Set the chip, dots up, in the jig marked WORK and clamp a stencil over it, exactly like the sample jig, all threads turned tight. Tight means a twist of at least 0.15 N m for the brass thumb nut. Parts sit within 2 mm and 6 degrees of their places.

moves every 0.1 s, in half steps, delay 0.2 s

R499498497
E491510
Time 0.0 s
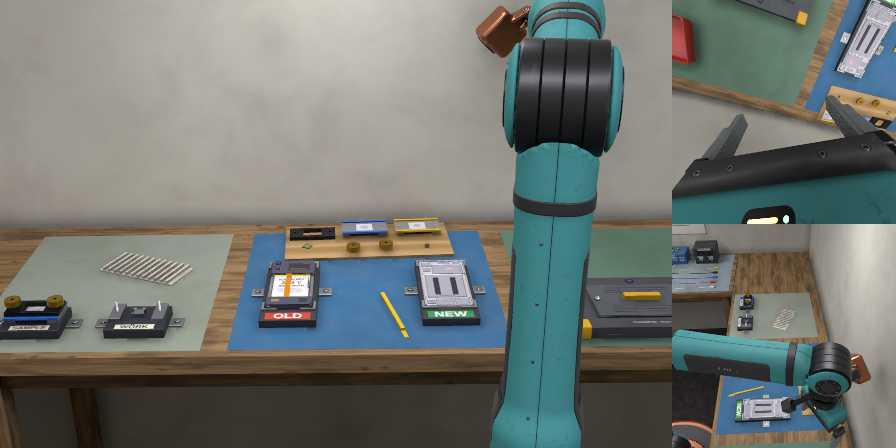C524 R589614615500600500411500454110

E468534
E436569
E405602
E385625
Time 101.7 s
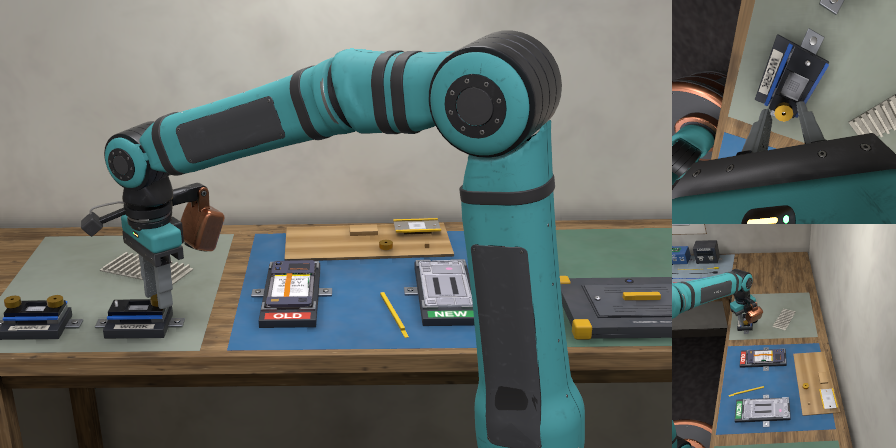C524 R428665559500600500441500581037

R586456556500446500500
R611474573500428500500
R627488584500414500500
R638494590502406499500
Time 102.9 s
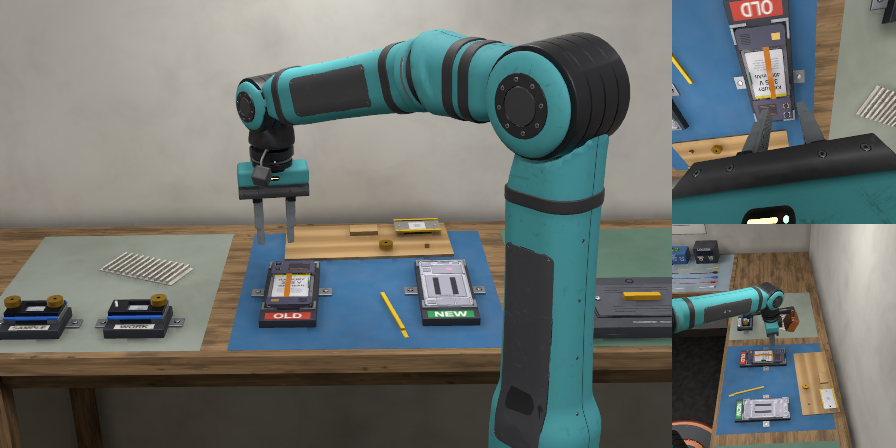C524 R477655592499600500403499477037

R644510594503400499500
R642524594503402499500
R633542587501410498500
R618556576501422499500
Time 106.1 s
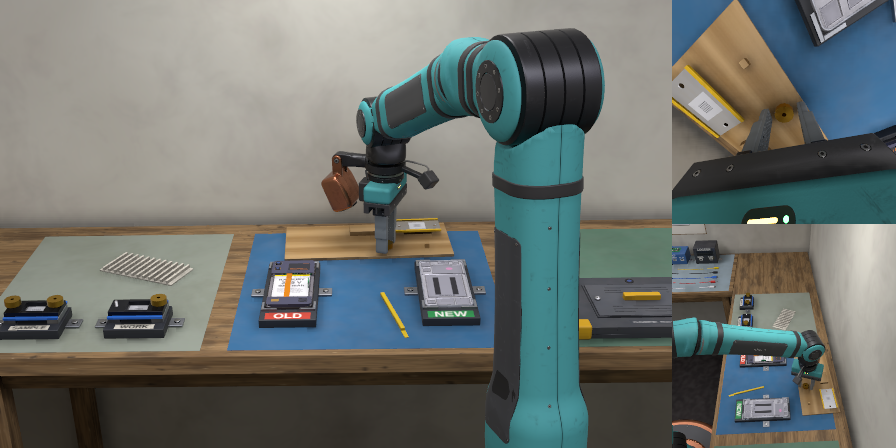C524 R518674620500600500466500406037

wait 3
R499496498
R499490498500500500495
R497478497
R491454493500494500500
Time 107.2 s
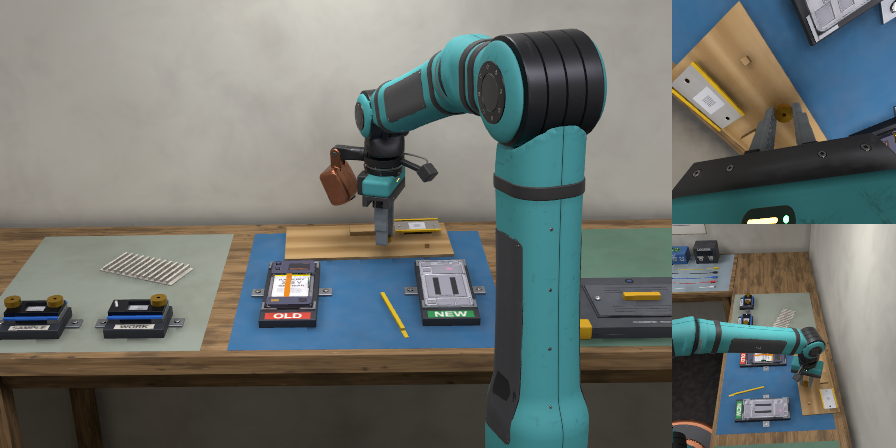C524 R517669619500600500468500405024

R374448426500404500500
R361472418500396500500
R356488415500392500500
R352496413498390502500
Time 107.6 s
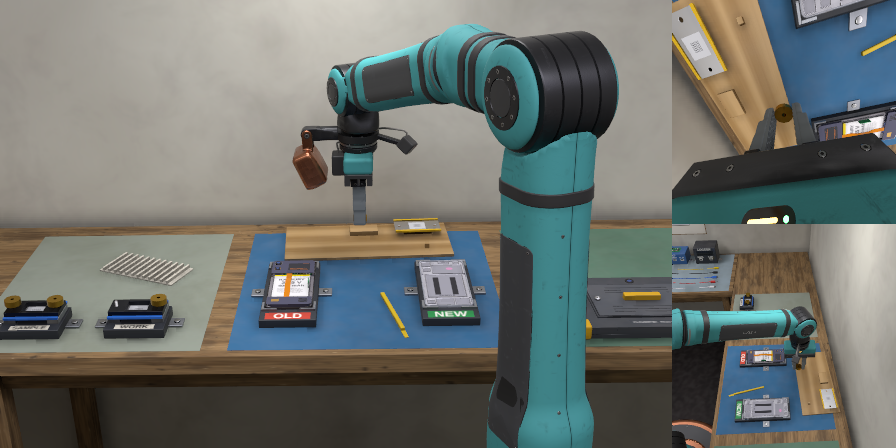C524 R502656610501600500509500400024

R353498414497388501500
R353500414497388501500
R351500413499388502500
R353500412499390501500
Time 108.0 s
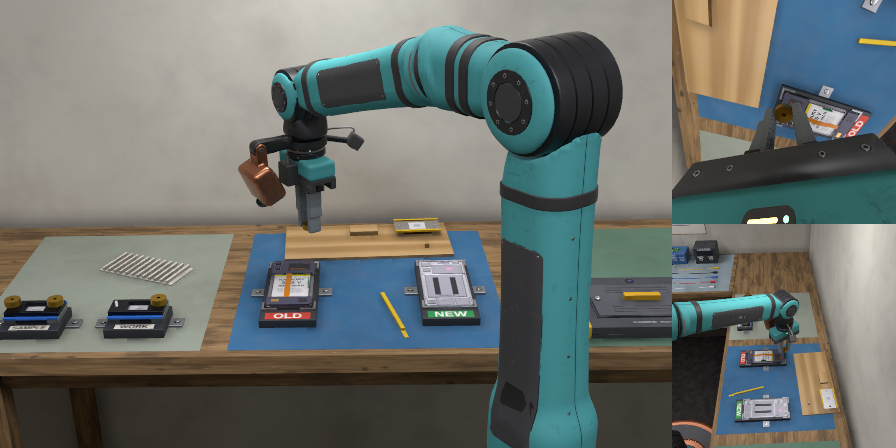C524 R482655599501600501556500417024

R352500412498390501500
R351498413498390501500
R352500413498388501500
R352500413498388501500
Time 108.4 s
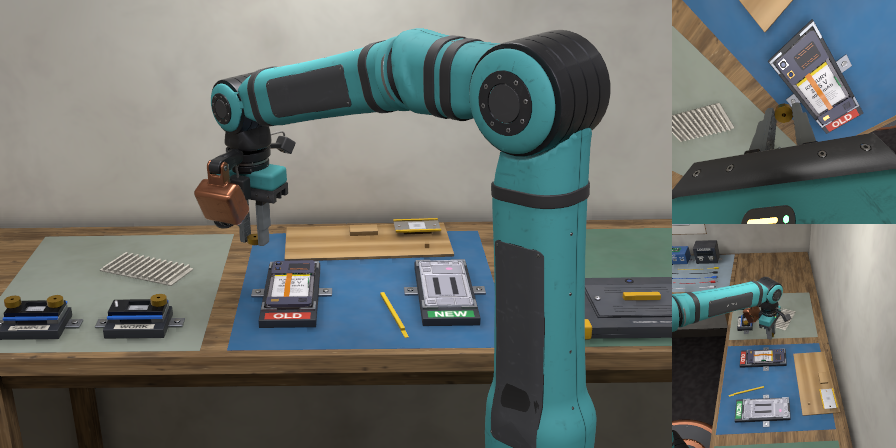C524 R457655585501600501594500467024

R353500413498388500500
R354500414498390502500
R356500416498392502500
R371500424499402502500
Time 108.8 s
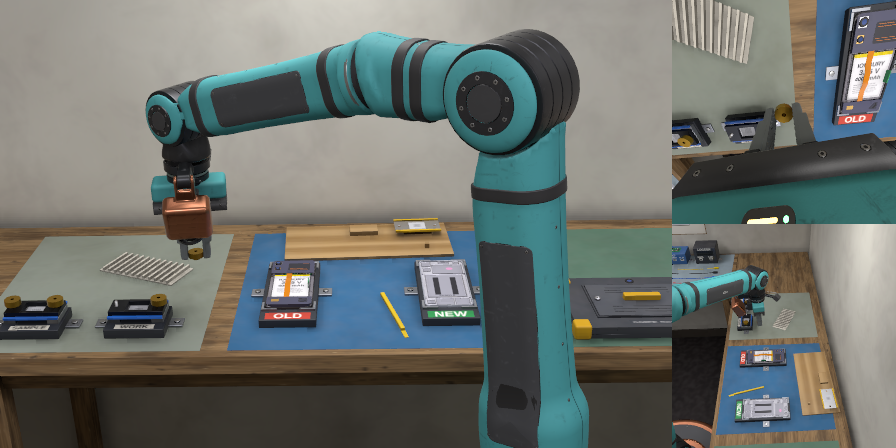C524 R435656572501600500597499524024

R391500435499416502500
R423504453499438502500
R452508470499460502500
hold
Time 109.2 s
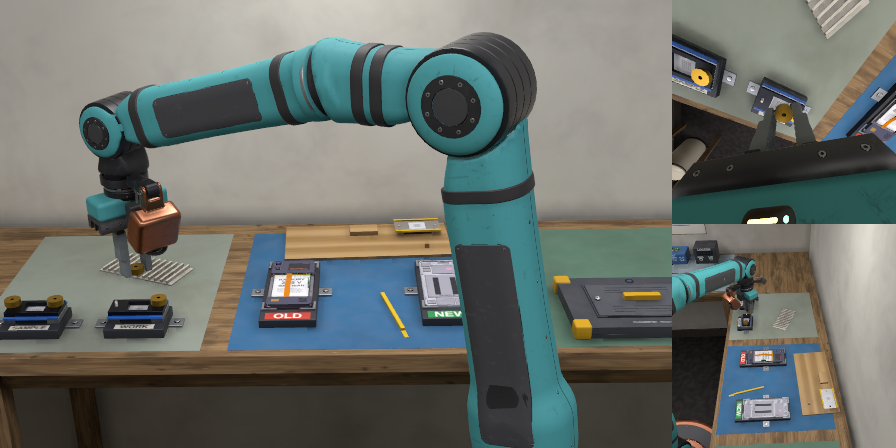C524 R418656562501600500576499565024

R491504492
hold
R502498499
hold
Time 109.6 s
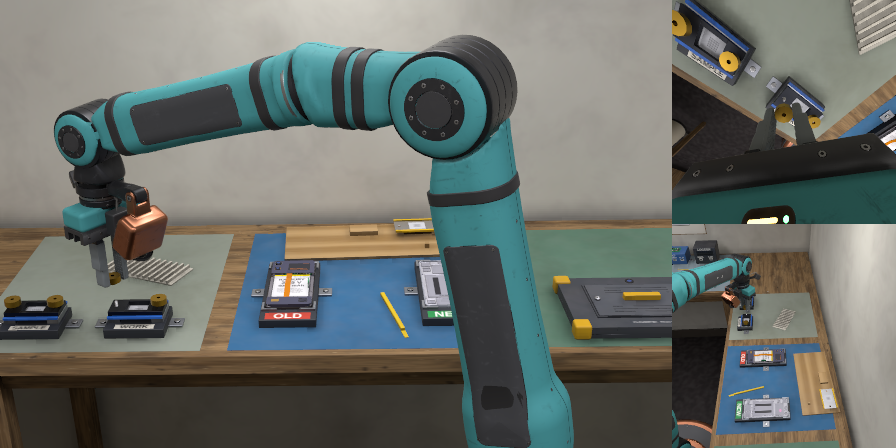C524 R411657558500600500564500577024

hold
hold
hold
R506496501
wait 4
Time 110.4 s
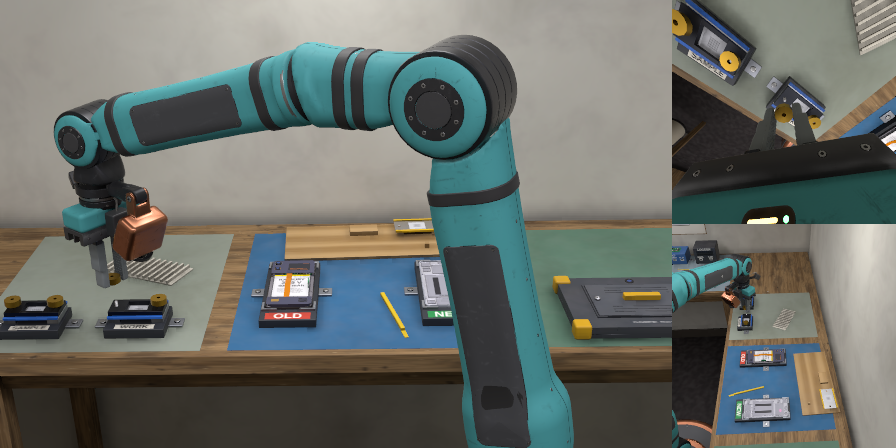C524 R411657559500600500564500577024

hold
R501500502
R501504502
R501508502
R503510500
R502510499
R502510499
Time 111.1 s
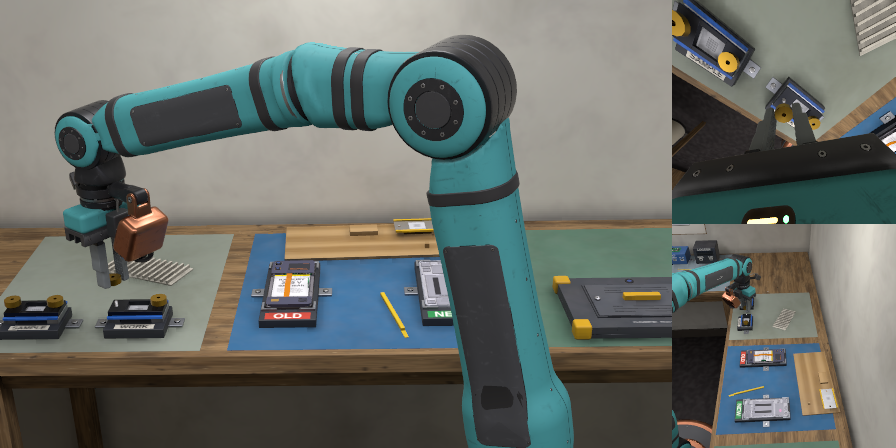C524 R411658559500600500564500577024

R502510499
R503512500
R503512500
R503512500
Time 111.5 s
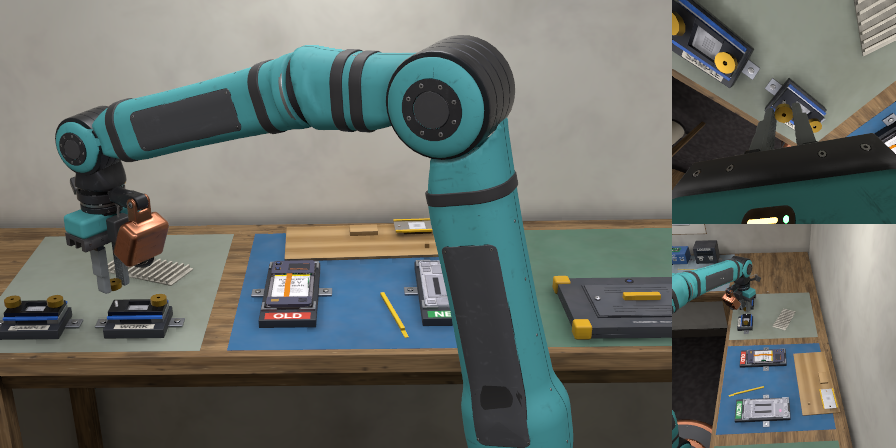C524 R411660559500600500564500577024

R502512499
R502512499
R502512499
R503512500
